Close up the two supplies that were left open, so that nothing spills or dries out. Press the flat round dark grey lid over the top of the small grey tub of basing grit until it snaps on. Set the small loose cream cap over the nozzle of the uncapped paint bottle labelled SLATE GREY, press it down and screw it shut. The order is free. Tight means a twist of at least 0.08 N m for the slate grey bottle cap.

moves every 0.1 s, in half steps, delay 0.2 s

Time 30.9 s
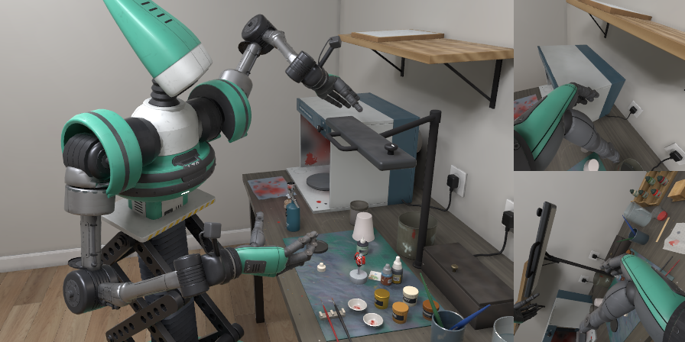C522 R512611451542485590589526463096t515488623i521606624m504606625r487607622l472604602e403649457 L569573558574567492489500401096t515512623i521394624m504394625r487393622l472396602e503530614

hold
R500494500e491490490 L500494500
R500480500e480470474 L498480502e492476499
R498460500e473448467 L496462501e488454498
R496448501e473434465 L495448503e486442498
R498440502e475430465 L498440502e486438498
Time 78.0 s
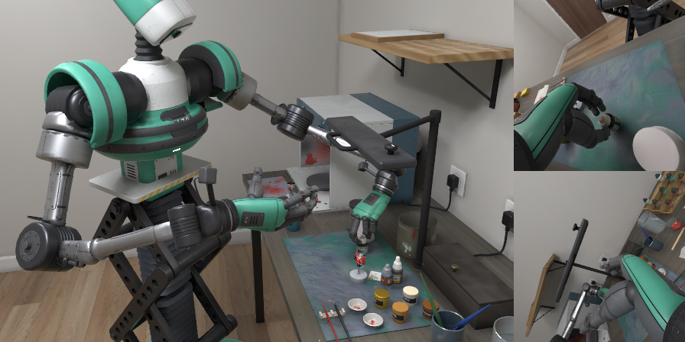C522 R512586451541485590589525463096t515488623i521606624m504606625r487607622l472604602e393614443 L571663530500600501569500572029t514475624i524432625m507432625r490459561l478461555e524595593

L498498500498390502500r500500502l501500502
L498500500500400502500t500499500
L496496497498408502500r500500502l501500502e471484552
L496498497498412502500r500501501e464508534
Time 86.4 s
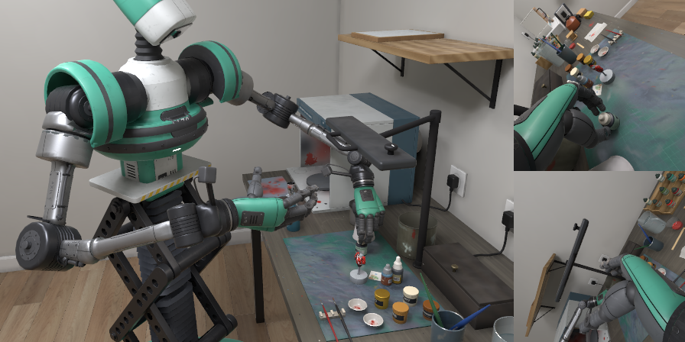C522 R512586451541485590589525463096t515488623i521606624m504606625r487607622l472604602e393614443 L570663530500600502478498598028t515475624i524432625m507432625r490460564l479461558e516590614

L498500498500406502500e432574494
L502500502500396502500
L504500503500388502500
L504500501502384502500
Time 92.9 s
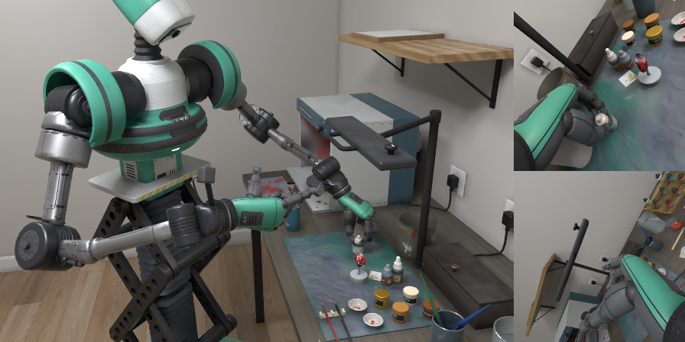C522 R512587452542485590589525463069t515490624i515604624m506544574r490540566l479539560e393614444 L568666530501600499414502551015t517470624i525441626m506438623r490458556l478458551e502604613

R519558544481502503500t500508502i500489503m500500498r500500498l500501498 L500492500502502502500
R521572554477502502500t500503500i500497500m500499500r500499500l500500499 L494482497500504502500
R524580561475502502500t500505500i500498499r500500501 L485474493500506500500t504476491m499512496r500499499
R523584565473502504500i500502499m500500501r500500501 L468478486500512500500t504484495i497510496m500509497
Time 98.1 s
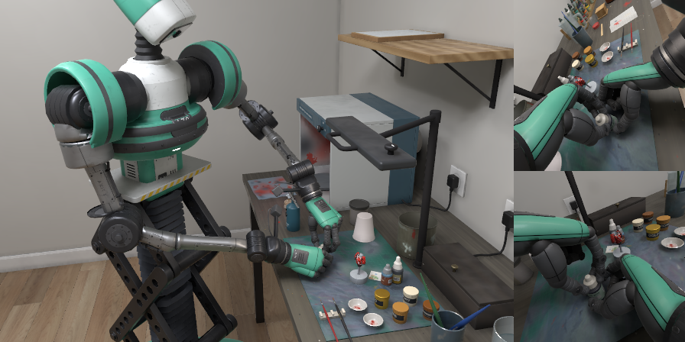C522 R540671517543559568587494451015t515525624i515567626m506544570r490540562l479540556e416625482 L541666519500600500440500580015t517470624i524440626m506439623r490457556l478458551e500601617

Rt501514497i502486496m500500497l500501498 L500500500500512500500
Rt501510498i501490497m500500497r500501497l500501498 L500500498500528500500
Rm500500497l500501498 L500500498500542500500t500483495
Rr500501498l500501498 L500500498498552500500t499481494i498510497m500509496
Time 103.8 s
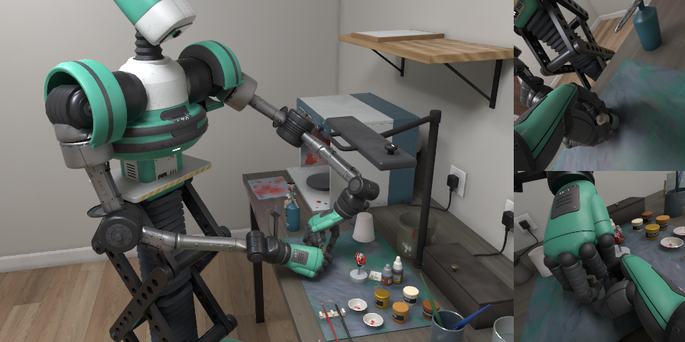C522 R540671517543559568586494450015t516526624i515566625m506545563r490543556l478542551e416625483 L541666519499600499595501468014t520469624i526440626m506441622r490457556l478458551e527596576

hold
hold
Rt499516496i503485496
Rt500505499i501495499
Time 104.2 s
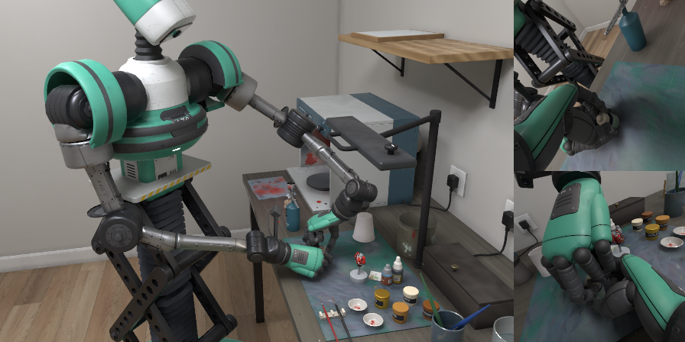C522 R540671517543559568586494450014t516526624i515566625m506545563r490543556l478542551e416625483 L541666519499600499591500458014t519469624i526440626m506441622r490457556l478458551e527596575

Rt500499500i500501500 L500502500
Rt500499500i500501500
Rt500498500i500501500
Rt500497500i500502500 L502502502t501477491i496510496
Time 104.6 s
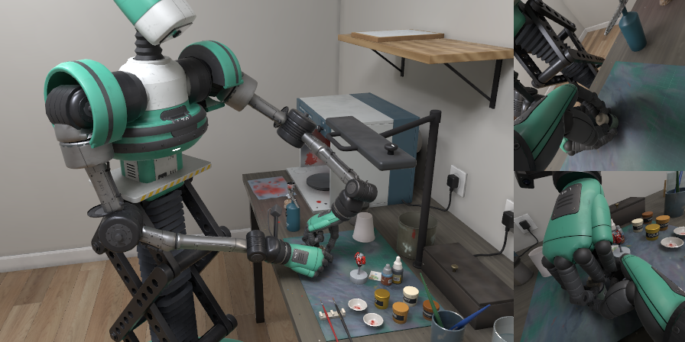C522 R540671517543559568587494450016t516525624i515568625m506545563r490543556l478542551e416625483 L540665519499600499591500458014t510468623i526442625m506438623r490457556l478458551e527596575

Rt500494500i500506500m500500502r500499501l500499501 Lt506478492
Rm500499506r500499502
Rt499497500r500498506l501498505 Lt509477492
Rm500500506r500499504l501499504
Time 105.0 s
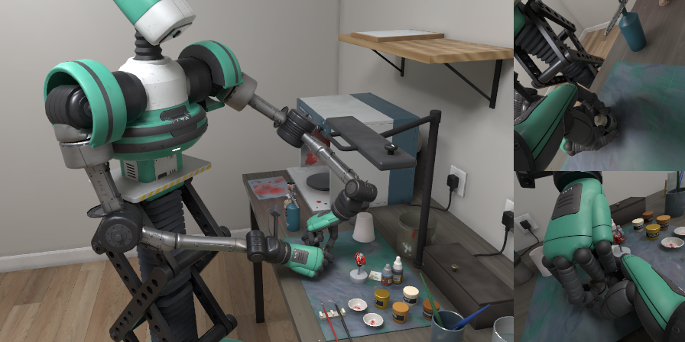C522 R540671517543559569587494451023t516520624i515573625m506544565r490542557l478541552e416625483 L540665519499600499591500458014t507468623i524442625m507437623r490457556l478458551e527596575

R500500498t499498500i500502500m500500506l501498504 Lt509477492i498511496
R499496496t499497500i500503500r500498503l500499504 L502496502m499514495
R495492491t500498500r500498503l500500504 L502490502502498498500t509476491i497511496m499514494
R489482482t500496500i500505500r500499503 L502480502502488500500t507479493i497510497m499512495
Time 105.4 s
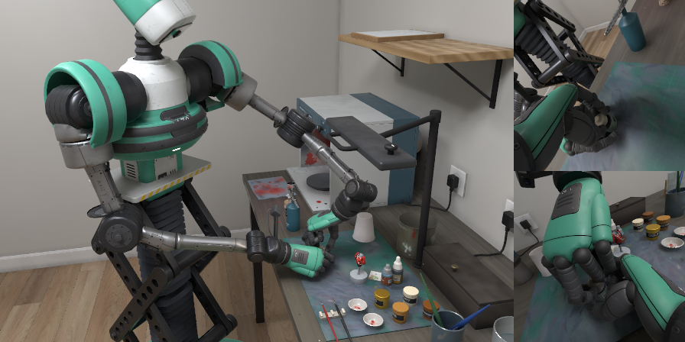C522 R540670517543559569587494451027t515518624i515575625m506544573r490540561l479539557e416625482 L541665519499600500591500458014t511469624i525442625m507438623r490457556l478458551e527596575

R482474475t500498500i500502500m500500501 L504478501500472500500t505484495i497508497m499509496
R477466466t500494500i500506500r500501501 L508482503500448500500
R474460461t500498500i500502500r500501501 L511492504500430502500i497510496
R473458457t500495500i500505500r500501501 L513496506500418502500t502482494i497511496
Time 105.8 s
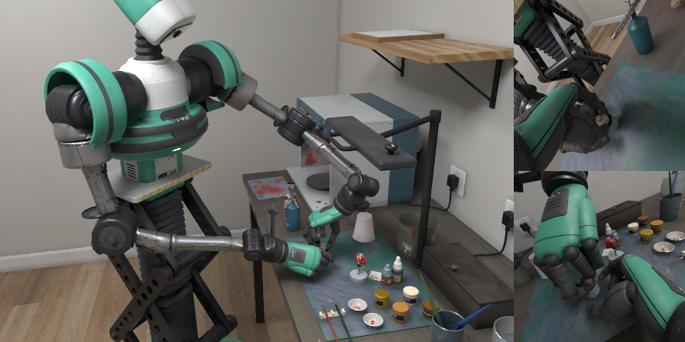C522 R537666512543559568587494450032t515514625i515579625m506544574r490539564l478539559e411625479 L541662519500600500597500476015t515469624i525440626m505439623r490457556l478458551e527595579

R475460459 L515498507500414502500t502482494e489498565
R481468468r500500501 L513498506500414502500t503479493i497512495m500509496e486494571
R487478480 L515500507500414502500t503477492i497514495m500510496
L515500507498412502500t503475491i497514494m500511495
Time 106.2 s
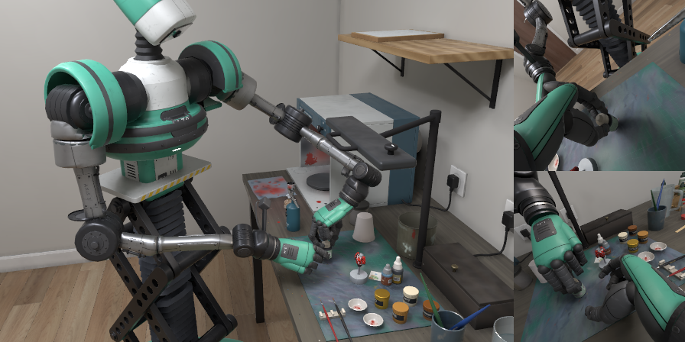C522 R531658504543559568587495450039t515510625i515584625m506544574r490540565l478539559e405626474 L544661520500600501594500534015t516469624i525440626m505439623r490457556l478458551e525595591

R498496498 L513498506498412502500
L513498506500414502500
L515498507500414502500
L521500510500416502500
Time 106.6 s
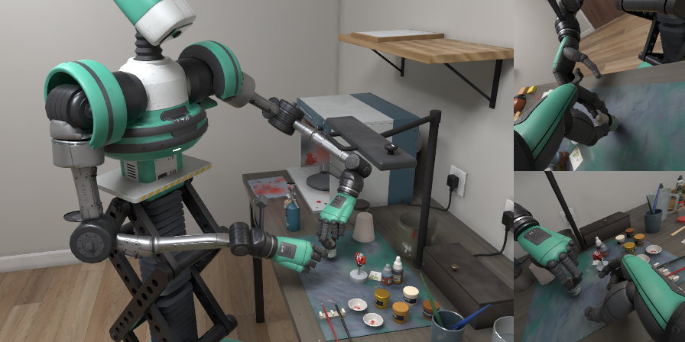C522 R531657503543559568587495450039t515510625i515584625m506544574r490540566l478539560e404625473 L547661521499600501558500582014t516469624i525441625m505440623r490457556l478458551e520593605

L526500513498418500500e487464551
L544500518498424500500
L561500523500430502500
L573500527500436502500
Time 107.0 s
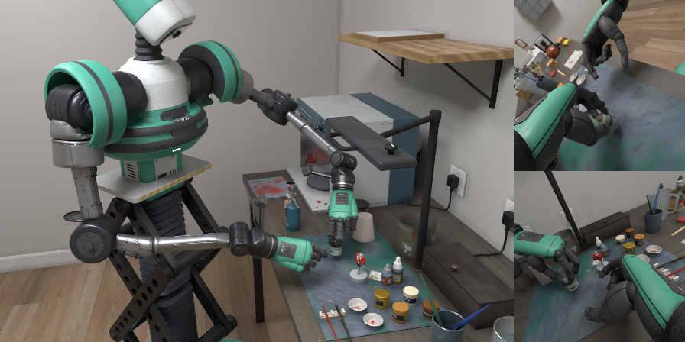C522 R531657503543559569587495450039t515510625i515584625m506544574r490540566l478539560e404625473 L553661524500600500504500600014t516469624i525441625m505440623r490457556l478458551e517587615

L574502529500440502500
L561506525500452500500
R498500500 L544512516500466500500
L521518508500482500500
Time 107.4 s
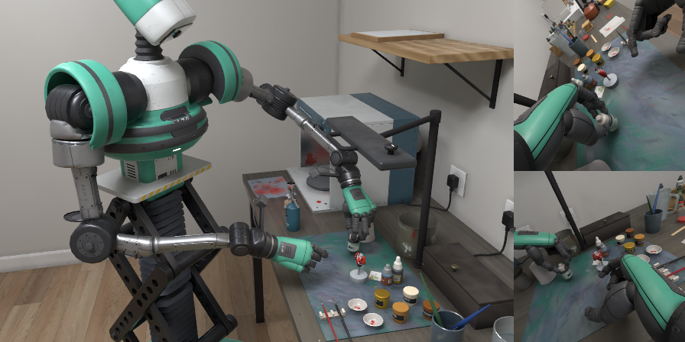C522 R531657503543559568587495450039t515510625i515584625m506544574r490540566l478539560e404625473 L567662529499600500464500593014t516469624i525441625m505440623r490457556l478458551e517585617

L508520501t503483494i496511496m501507497
L500518500
L500512500
hold
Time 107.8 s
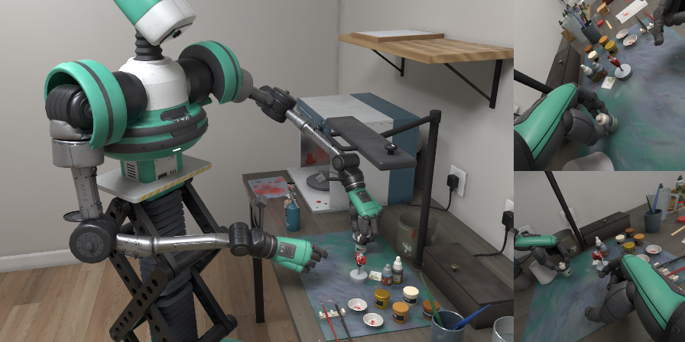C522 R531657502543559569587495450039t515510625i515584625m506544574r490540566l478539560e404625473 L570666530499600499456500590015t517470624i524440626m506440622r490457556l478458551e516587616

L498504502t501481494
Lt501479493i497513495m500508497
L498504502502500500500t502476491i497515494m499509496
Lt502475490m499510496
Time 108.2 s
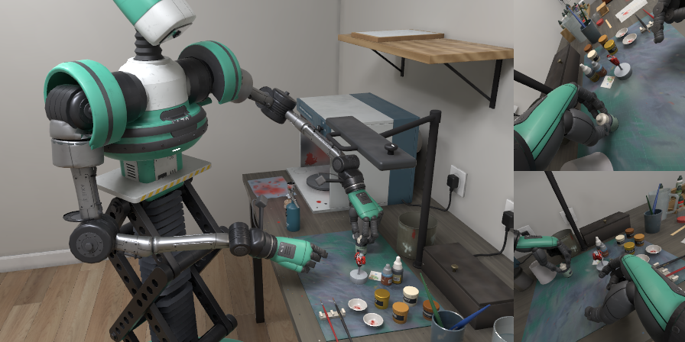C522 R531657502543559569587495450039t515510625i515584625m506544574r490540566l478539560e404625473 L570666530500600499456501590015t518470624i524440626m506440622r490457556l478458551e516588616

hold
hold
L500502500
L500500500t501481494i498512496m501507497
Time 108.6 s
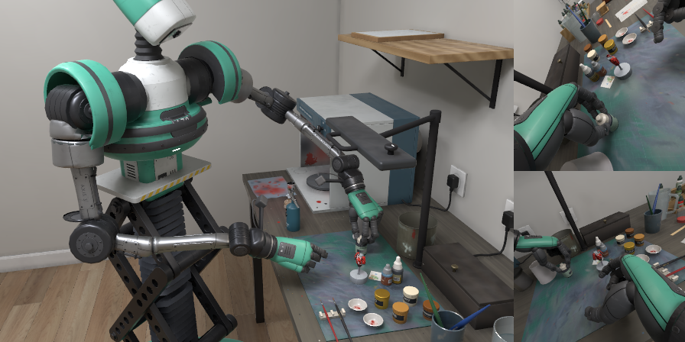C522 R531657502543559569587495450039t515510625i515584625m506544574r490540566l478539560e404625473 L570666530500600500456500590014t518469624i524440626m505440622r490457556l478458551e516588616

Lt500494498i499504499m500502499
Lt500501500i500499500m500499500
Lt500501500i499499500
Lt500502500i500498500m500498500
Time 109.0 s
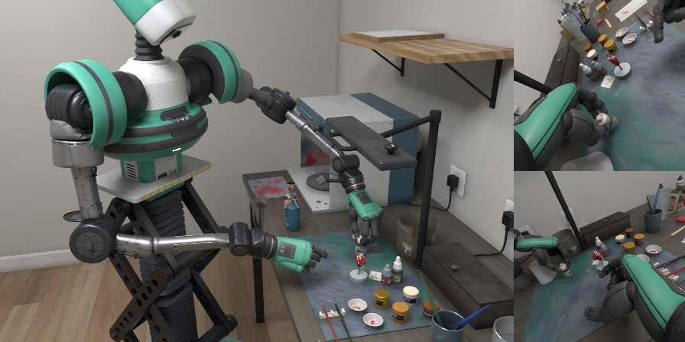C522 R531657502543559569587495450039t515510625i515584625m506544574r490540566l478539560e404625473 L570666530500600500456500590016t518470624i525439626m505440622r490457556l478458551e516588616

Lt500502500i500498500m500497501
Lt500502500i500497500m500497500
hold
Lt499502500i500495500m500496501r500502502l500501502
L500492500t498503500i500494499m501494502r500503504l500501503
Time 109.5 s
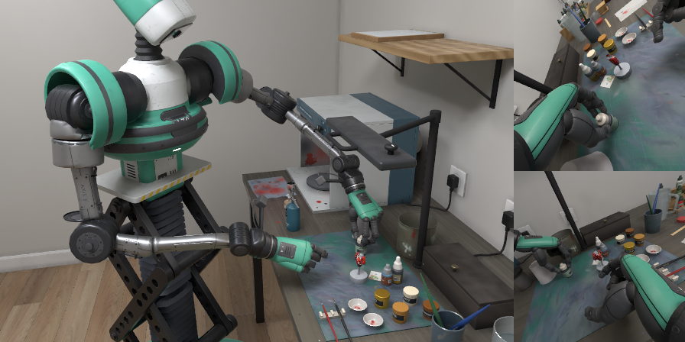C522 R531657502543559569587495450039t515510625i515584625m506544574r490540566l478539560e404625473 L570666530500600500456500590023t518473624i524435626m505436622r490457556l478458551e516588616

L500484500i499496499m501495502r500502507l501503504
L498466502500496500500t498505501i499494500m501494502l501501505
L491450505500490500500t499503500i500497500m501497501r500501504
L482432511500480500500t499506500i500494500m501494500r500500502l500500503
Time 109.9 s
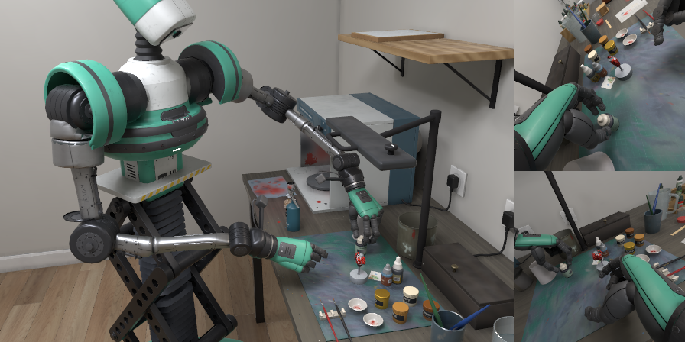C522 R531657502543559569587495450039t515510625i515584625m506544574r490540566l478539560e404625473 L570663530500600500455500589032t516476624i524430625m506430625r490459562l479461555e516586617

L471420515500470502500t500502500i500499500m500498500r500500502
L467416517500464502500t500504500i500496500m500496500r500500502l500500502
L467422517500464502500t500503500r500500502
L474440512500472502500
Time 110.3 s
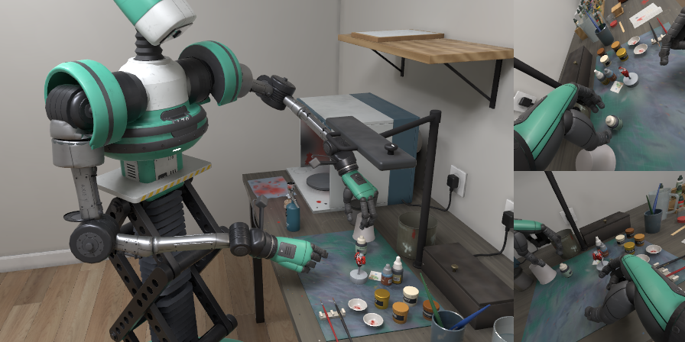C522 R531657503543559569587495450039t515510625i515584625m506544574r490540566l478539560e404625473 L565647533500600500440500580040t515481624i524426625m506426625r490460565l479461558e516574624

L483460507500480502500m500499500
L491482503
hold
hold
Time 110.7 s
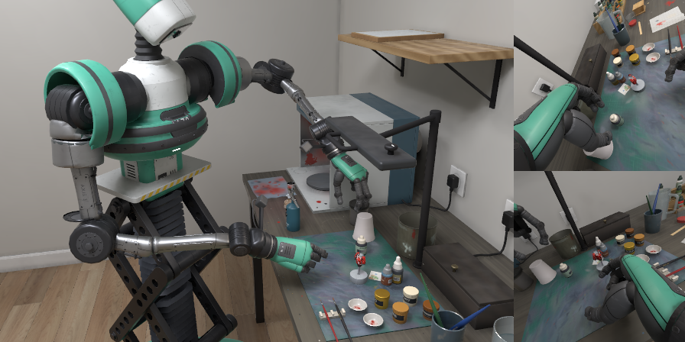C522 R531657502543559569587495450039t515510625i515584625m506544574r490540566l478539560e404625473 L561638534500600500428500570045t515483624i524423625m506423625r490460566l479461559e516564627

hold
hold
hold
hold
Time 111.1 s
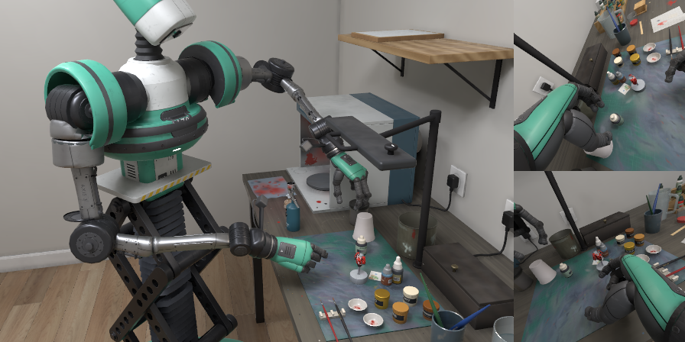C522 R531657502543559568587495450039t515510625i515584625m506544574r490540566l478539560e404625473 L561638534500600500428500570045t515483624i524423625m506423625r490460566l479461559e516564627

hold
hold
hold
hold
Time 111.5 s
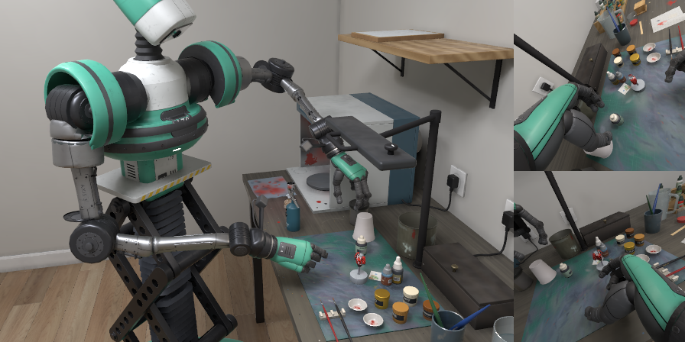C522 R531657502543559569587495450039t515510625i515584625m506544574r490540566l478539560e404625473 L561638534500600500428500570045t515483624i524423625m506423625r490460566l479461559e516564627

hold
hold
hold
hold
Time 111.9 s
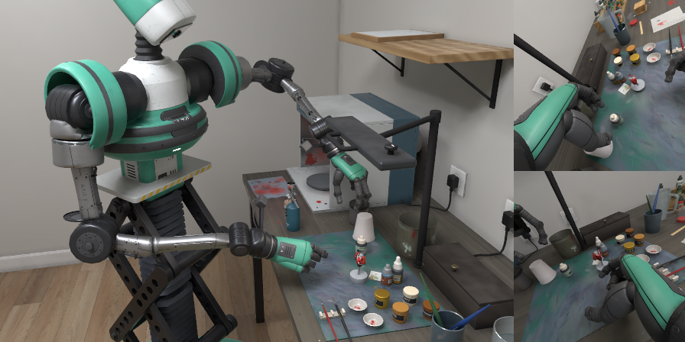C522 R531657502543559569587495450039t515510625i515584625m506544574r490540566l478539560e404625473 L561638534500600500428500570045t515483624i524423625m506423625r490460566l479461559e516564627

done
